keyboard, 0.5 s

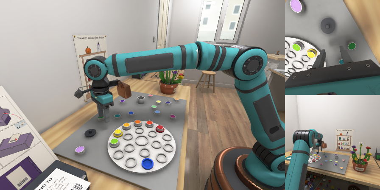R -167 346 503, 0 100 -1, -68 1 73, 46. Camera 417, 1 42 91, 100 -2 0

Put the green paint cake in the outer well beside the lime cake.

> a28 f8 w49
